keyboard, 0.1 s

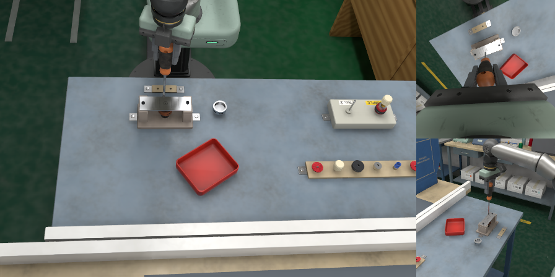R -12 815 716, -1 100 0, 98 1 -22, 33. Base. Camera 1067, 9 85 52, 99 -10 0

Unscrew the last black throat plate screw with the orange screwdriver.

> a5 f1 e12 x33
